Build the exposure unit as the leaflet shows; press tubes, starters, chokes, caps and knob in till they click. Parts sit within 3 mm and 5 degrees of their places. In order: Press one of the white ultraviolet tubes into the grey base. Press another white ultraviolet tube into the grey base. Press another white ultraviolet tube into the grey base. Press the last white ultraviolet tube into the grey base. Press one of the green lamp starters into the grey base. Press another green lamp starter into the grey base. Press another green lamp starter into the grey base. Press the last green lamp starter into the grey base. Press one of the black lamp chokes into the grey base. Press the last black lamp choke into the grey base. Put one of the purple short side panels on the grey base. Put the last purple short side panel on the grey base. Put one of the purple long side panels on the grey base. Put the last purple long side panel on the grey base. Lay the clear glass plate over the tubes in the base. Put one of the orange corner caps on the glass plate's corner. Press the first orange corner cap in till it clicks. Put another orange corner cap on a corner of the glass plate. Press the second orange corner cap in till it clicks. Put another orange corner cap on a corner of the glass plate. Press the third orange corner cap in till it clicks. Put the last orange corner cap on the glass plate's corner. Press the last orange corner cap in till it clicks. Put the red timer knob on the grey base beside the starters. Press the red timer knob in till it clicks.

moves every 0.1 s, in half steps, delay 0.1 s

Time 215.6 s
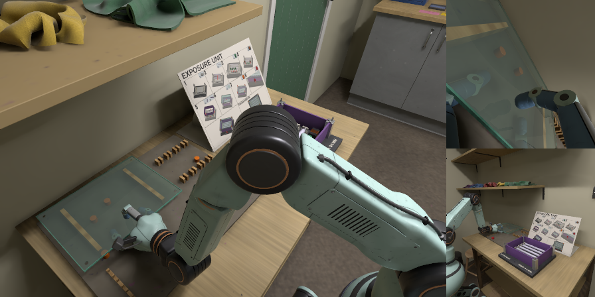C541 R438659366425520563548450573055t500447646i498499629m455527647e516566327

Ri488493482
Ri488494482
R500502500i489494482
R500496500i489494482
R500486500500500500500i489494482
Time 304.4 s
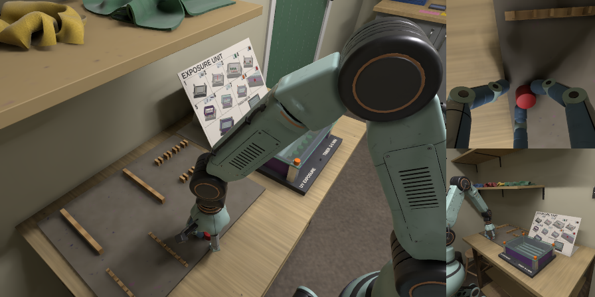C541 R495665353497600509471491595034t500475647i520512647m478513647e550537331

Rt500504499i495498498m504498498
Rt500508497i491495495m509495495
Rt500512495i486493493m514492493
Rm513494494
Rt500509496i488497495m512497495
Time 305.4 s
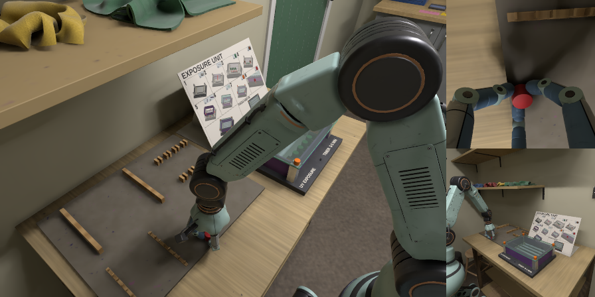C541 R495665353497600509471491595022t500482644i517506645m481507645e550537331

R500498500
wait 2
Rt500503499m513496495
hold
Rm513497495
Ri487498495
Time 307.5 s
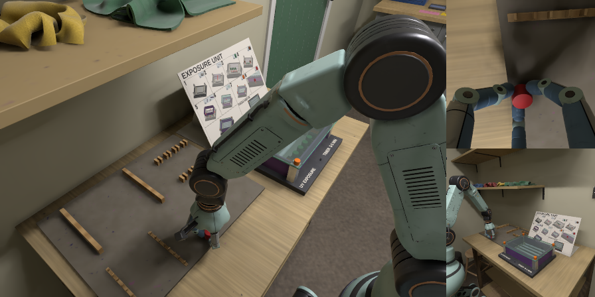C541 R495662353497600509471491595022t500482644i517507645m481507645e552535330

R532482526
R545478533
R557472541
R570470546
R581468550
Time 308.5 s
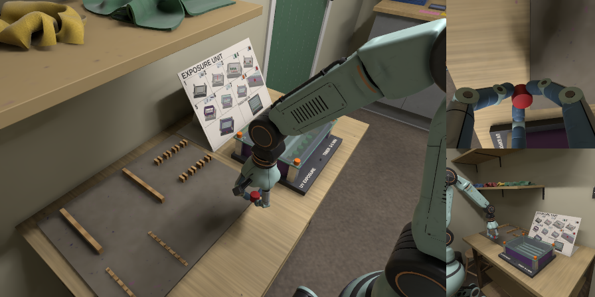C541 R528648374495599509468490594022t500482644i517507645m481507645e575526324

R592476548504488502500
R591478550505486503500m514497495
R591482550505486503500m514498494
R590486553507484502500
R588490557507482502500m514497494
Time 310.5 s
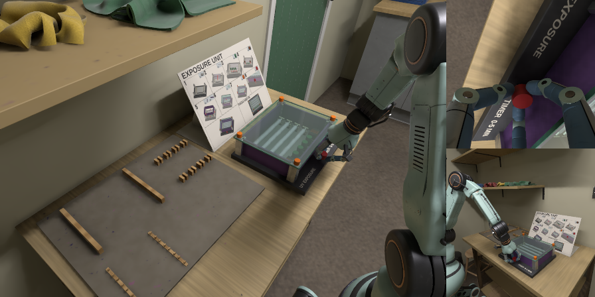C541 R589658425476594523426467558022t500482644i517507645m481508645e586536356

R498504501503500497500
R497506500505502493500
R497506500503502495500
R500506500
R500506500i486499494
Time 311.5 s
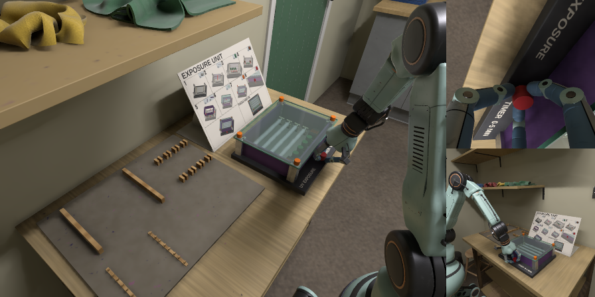C541 R589660425479594526425468558022t500483644i517508644m481508645e585536356

hold
R500508500
hold
R500504500m515497494
R498502501
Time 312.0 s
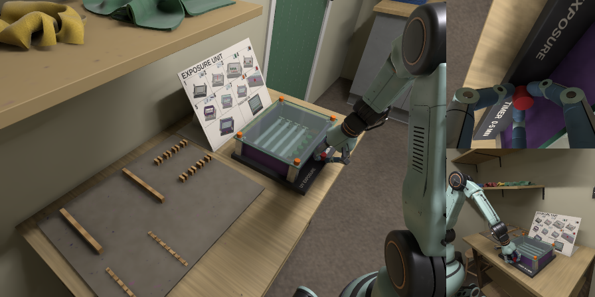C541 R589660425479594526425467558022t500483644i516508644m481508645e585536356

R498500501i488496496
R500498500m516497493
Ri487497495
Rm515497493
Rm514497494
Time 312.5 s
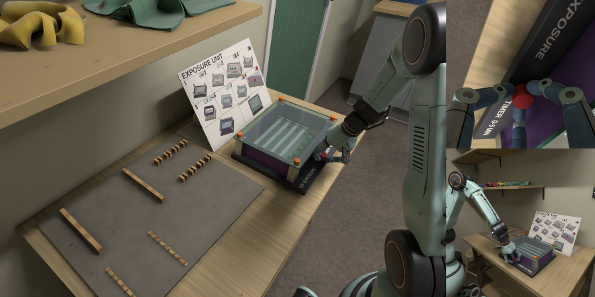C541 R589660425479594526425468558022t500482645i517507645m482508645e585536355

hold
hold
R500500500501500502500
R500500500502500506500
R501500502501498507500
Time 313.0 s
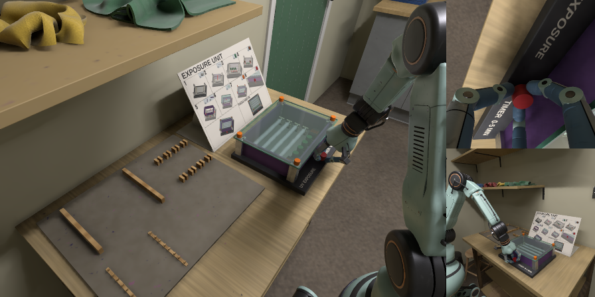C541 R589660425478594526426467558022t500482645i517507645m482508645e585536355

R503500503499498506500i486497494
R501502502
R500504500500500503500
R500506500
R500510500
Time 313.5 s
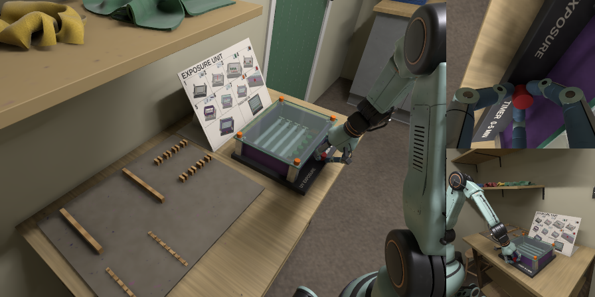C541 R589660425474593526427463557022t500482644i517507645m482508645e586536357

hold
hold
Ri487497495
hold
Rm514496494
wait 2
R500504500
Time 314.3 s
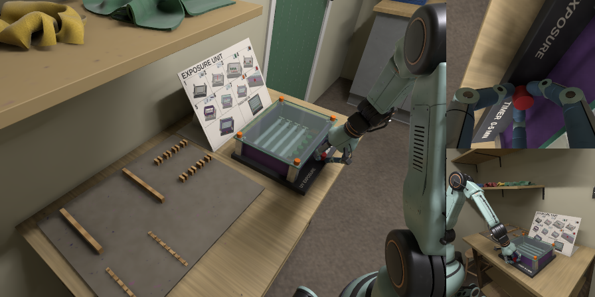C541 R589660425474593526427463557022t500483644i517508645m481508645e586536357

R500502500
R500500500
R500498500m515496494
R500498500i487497494
hold
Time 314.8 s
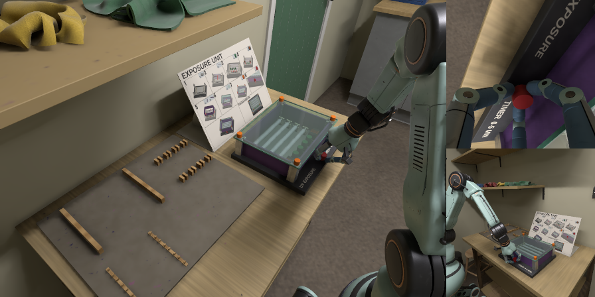C541 R589660425474593526427463557022t500482645i517507645m481508645e586536357

Ri486497494
hold
hold
R499500498502500496500
R497500500503502495500m514496494
R497502500
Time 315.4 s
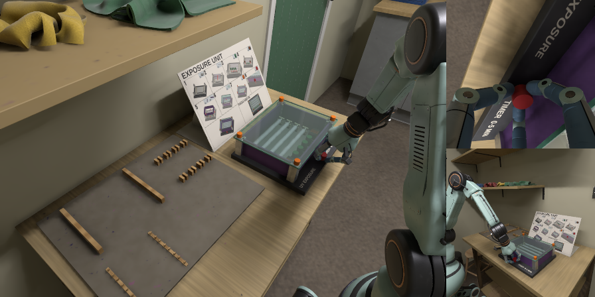C541 R589660425475593526426464557022t500482645i517507645m481508645e586536356

R500504500
R502508499
R500510500
R500510500i487497494m514497494
Rt500501500
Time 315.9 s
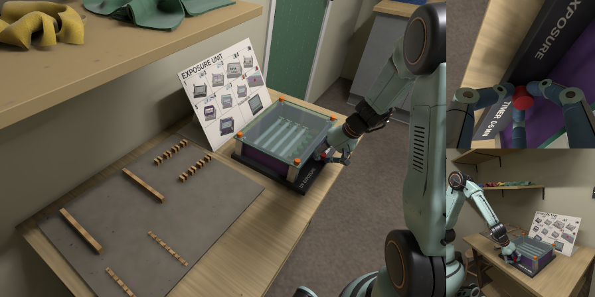C541 R589660425476593528426464557022t500483644i517508644m481508645e585536356

Ri488496495
hold
hold
R500506500
R500502500
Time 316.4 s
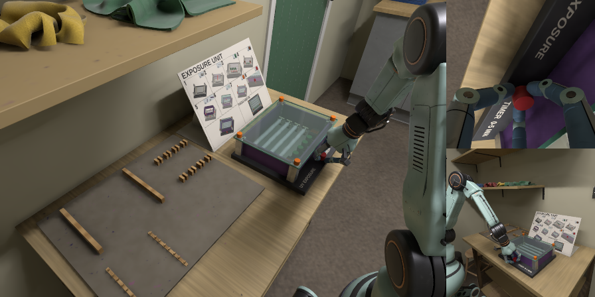C541 R589660425476593528426464557022t500483644i517508644m481508644e585536356

R500500500
R500498500m515496494
R500498500
Ri486497494m514496494
Rt500502499
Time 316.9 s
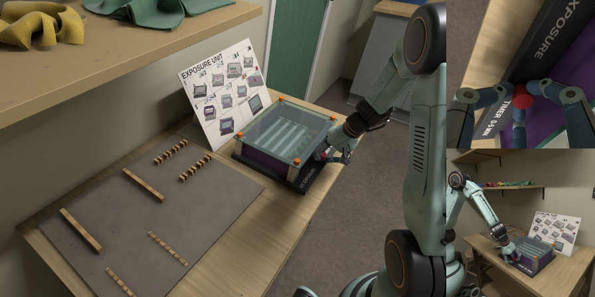C541 R589660425476593527426464557022t500482645i518507645m482508644e585536356

hold
hold
R503500500497498503500
R503500500492498506500
R501502502
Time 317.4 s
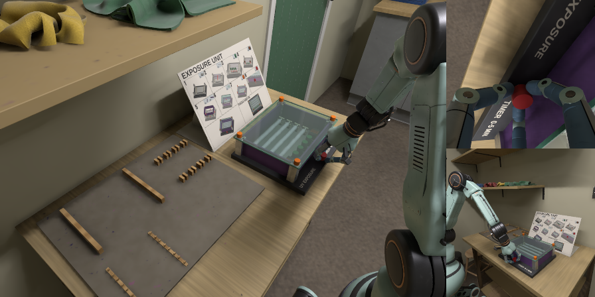C541 R589660425475593526426464557022t500482645i517507644m482508644e586536356

R500504500
R500506500501500502500
R500508500
R498508501m513497495
Ri487498495
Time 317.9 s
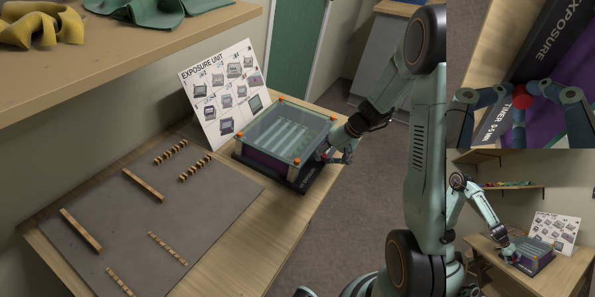C541 R589661425473593524427463558022t500482645i517507644m482508644e587537358

hold
Ri486498495
R500504503
hold
hold
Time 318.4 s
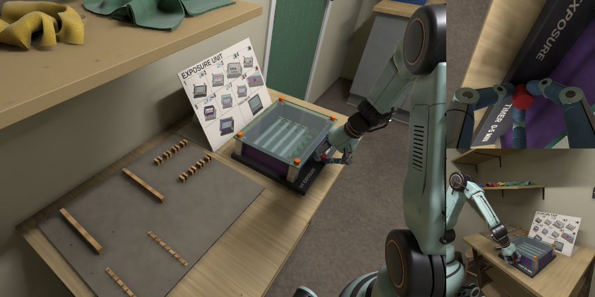C541 R589661425473593524427464558022t500482644i518507645m482508644e587537358

R500500503
R500496503
R500494503
R500492503i485498494
R501492502
R500496500t500501500i488499495m511498496
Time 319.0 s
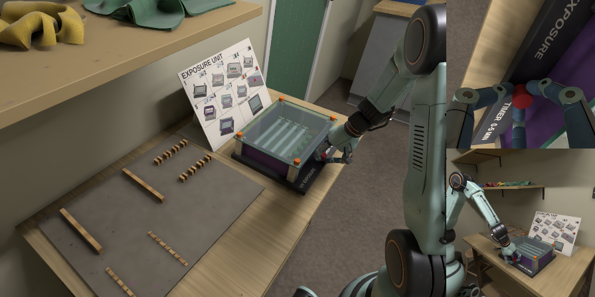C541 R589660425473593524427464558022t500482645i517507645m482508645e586536357

hold
Rt500501499
Rt500502499m512497495
R500500500502500499500
R499500498
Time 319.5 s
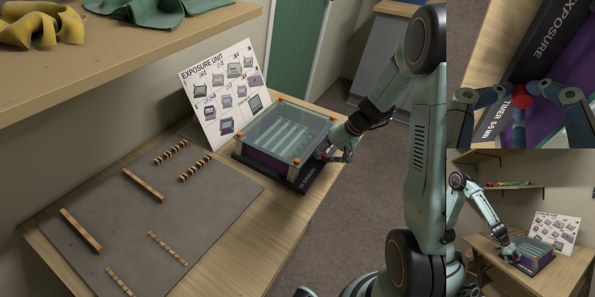C541 R589659425473593524427463558022t500481645i517507645m481508645e586536357

R499502498m512498495
R498504501i488498495
R498508501m513497495
R500508500i487498495
R500510500t500503499
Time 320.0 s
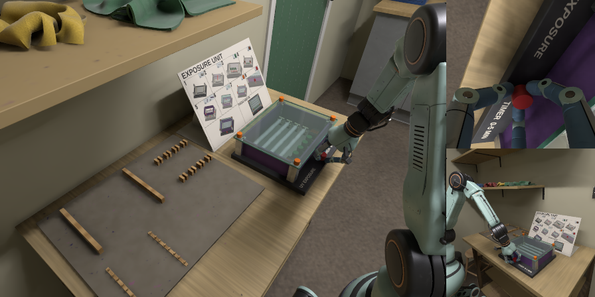C541 R589660425473593525427463557022t500482645i517507645m481507645e586536357

R500510500i487497494m514497494
Rt500502499
Ri488496495
hold
Rt500501500
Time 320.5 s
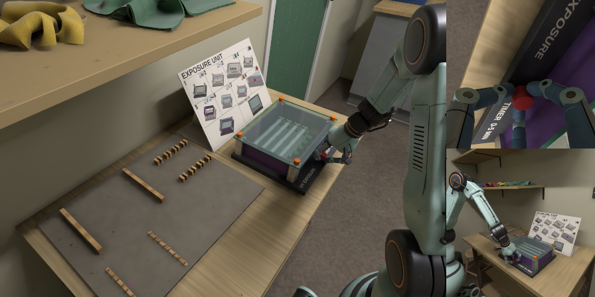C541 R589660425473593525427463557022t500483644i517508644m481508645e586536357

hold
R500506500
R500502500
R499500498
R499500498
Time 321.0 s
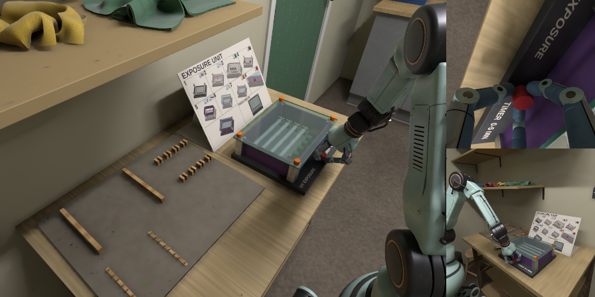C541 R589660425473593525427463557022t500482645i517508644m481508644e586536357

R500500500
hold
hold
R498500501500500497500
R497500503501502494500
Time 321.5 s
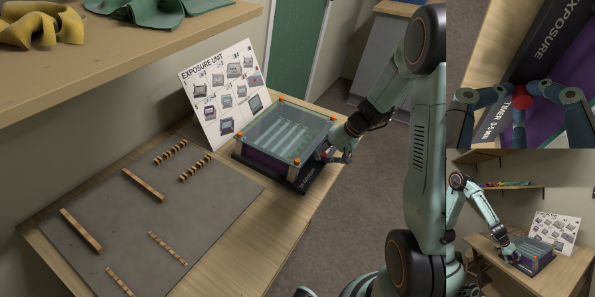C541 R589660425473593525427463557022t500482645i517507645m481508644e586536357

R498502501501502494500
R500504500
R500508500
R500510500
R500510500t500502499
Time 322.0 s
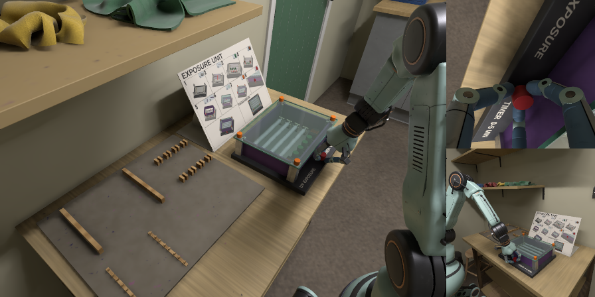C541 R589660425476594526426466558022t500482645i517507644m481508644e585536356

Rm513496495
hold
hold
R500506500
R500502500
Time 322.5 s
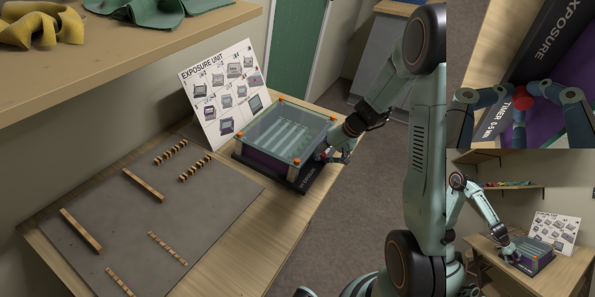C541 R589660425476594526426465558022t500483644i517508644m481508645e585536357

R500500500
R500498500i487496494
Rm514496494
hold
hold
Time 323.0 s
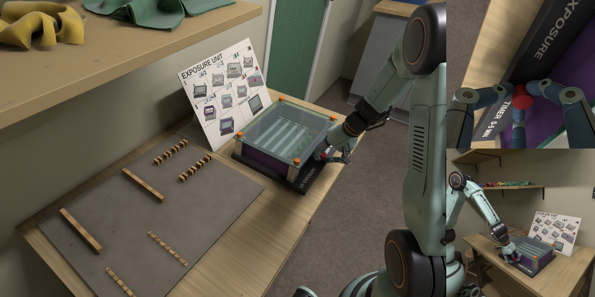C541 R589660425476594525426466558022t500482645i517507644m481508645e585536356

R501500502500498503500
R503500503501498507500
R501502502
R500504500
R500508500
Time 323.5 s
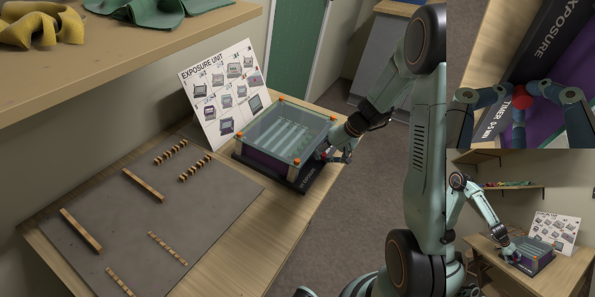C541 R589660426473593526427463557022t500482645i517507644m481508645e586536357

R500510500
Ri488497495
hold
Rm513496495
hold
Rm514496494
Ri488496495
hold
R500506500
R500502500
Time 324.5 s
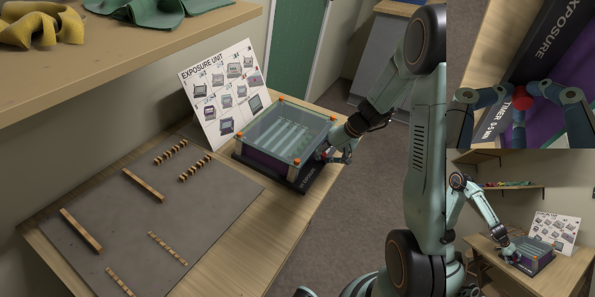C541 R589660426473593526427463557022t500482644i517507644m481508644e586537357

R500500500
R500498500
hold
hold
hold
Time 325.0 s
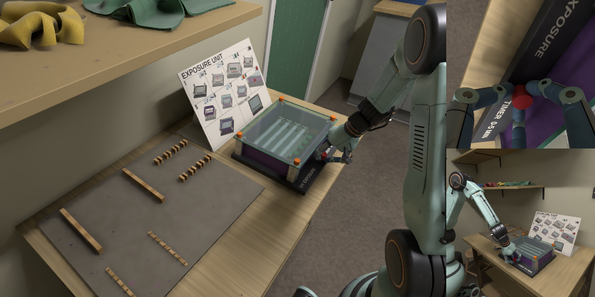C541 R589660426473593526427463557022t500482645i517507644m481508644e586536357

R497500497502500496500
R496500495502502490500
R496500495
R499504498
R500506500
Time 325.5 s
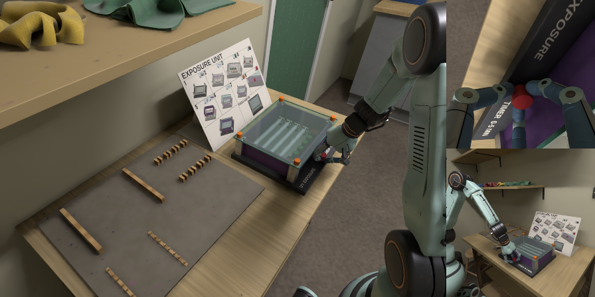C541 R589660425478594527426466557022t500482645i517507644m481508644e585536355

R500506500
hold
hold
R500502500i490498496m510497496
Rt500501500i497499499m504499499
Rt500499500i501500500m499501500
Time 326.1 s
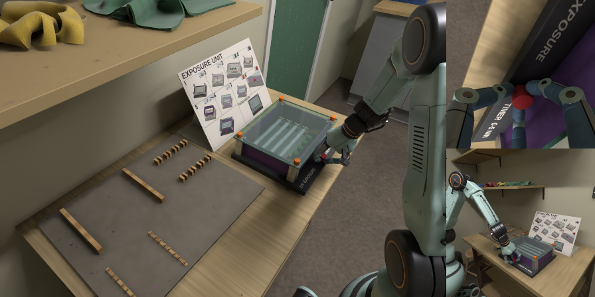C541 R589661425478594527426466558022t500482644i517507644m481508644e585536356

Rt500497500i502501500m498501500
hold
R500502500
Rt500497501
hold
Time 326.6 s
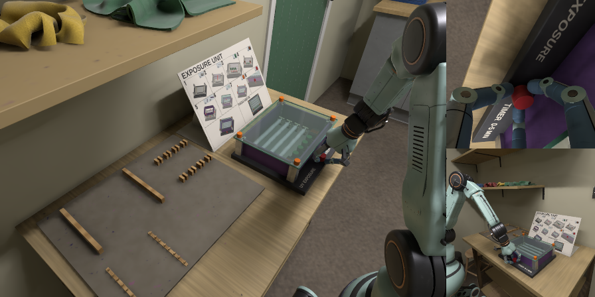C541 R589661425477594527426466558026t500481644i520508645m479509645e585536356

Rt500496502
hold
Rt500493502i502501500m498501500
R502500499t500492502
R503500497t500492502m499501500
Rt500493502
Ri502503501m500501501
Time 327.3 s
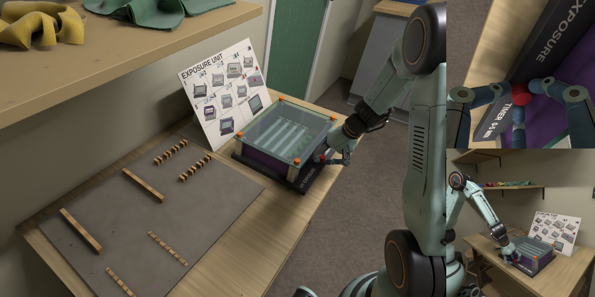C541 R589661425477594527426466558032t500475645i521509645m477510645e585536356

Ri502504501m499503501
R500496500i502504501
R502490499t500500501i502503501
R504482499t500499501m499502501
R504478499497498503500
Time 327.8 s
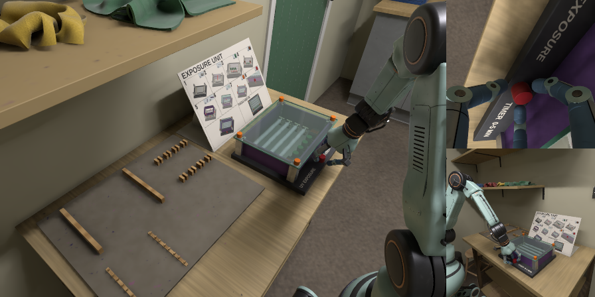C541 R589660424477594527426466558038t500472646i523513646m477513646e585535355

R504478499494496505500
R503482500493496504500
R503486500494498502500
R503492500
R501496502498500501500
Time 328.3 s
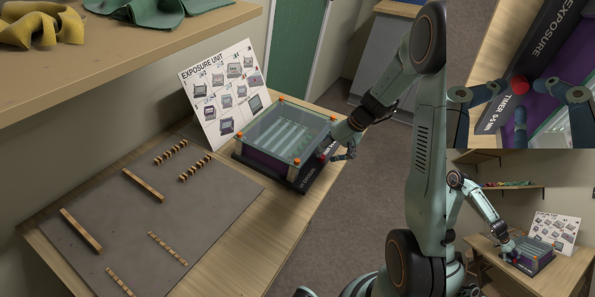C541 R590655424474594522425466557040t500472647i524513646m476514647e586534353

R500500500
hold
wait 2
Rt500505500i496498500m504497500
hold
Rt500505500m505497500
